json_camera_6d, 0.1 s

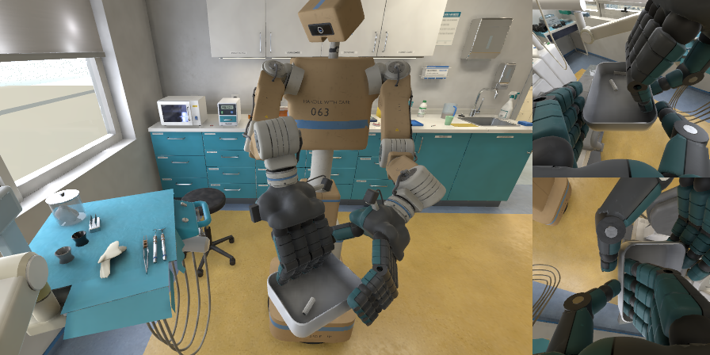R 64 180 532, 17 95 24, 45 14 -88, 0, tips 0 -13 179, 43 10 183, 14 10 183, -14 10 183, -43 10 183. L 141 199 515, -73 67 -13, -49 -37 79, 129, tips 0 76 182, 43 -79 184, 14 -79 184, -14 -79 184, -43 -79 184. Camera 490, 0 -89 -45
{"right": {"position": [0.064, 0.180, 0.532], "rotation": [0.878, -0.260, 0.403, 0.448, 0.145, -0.882], "gripper": 0.000, "thumb": [0.000, -0.013, 0.179], "index": [0.043, 0.010, 0.183], "middle": [0.014, 0.010, 0.183], "ring": [-0.014, 0.010, 0.183], "little": [-0.043, 0.010, 0.183]}, "left": {"position": [0.141, 0.199, 0.515], "rotation": [-0.478, -0.641, -0.601, -0.489, -0.375, 0.788], "gripper": 0.129, "thumb": [0.000, 0.076, 0.182], "index": [0.043, -0.079, 0.184], "middle": [0.014, -0.079, 0.184], "ring": [-0.014, -0.079, 0.184], "little": [-0.043, -0.079, 0.184]}}

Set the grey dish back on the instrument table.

{"right": {"position": [0.063, 0.180, 0.532], "rotation": [0.877, -0.260, 0.403, 0.448, 0.144, -0.882], "gripper": 0.000, "thumb": [0.000, 0.010, 0.167], "index": [0.043, -0.001, 0.179], "middle": [0.014, -0.001, 0.179], "ring": [-0.014, -0.001, 0.179], "little": [-0.043, -0.001, 0.179]}, "left": {"position": [0.141, 0.198, 0.515], "rotation": [-0.478, -0.641, -0.600, -0.488, -0.374, 0.788], "gripper": 0.151, "thumb": [0.000, 0.089, 0.181], "index": [0.043, -0.088, 0.184], "middle": [0.014, -0.088, 0.184], "ring": [-0.014, -0.090, 0.184], "little": [-0.043, -0.088, 0.184]}}
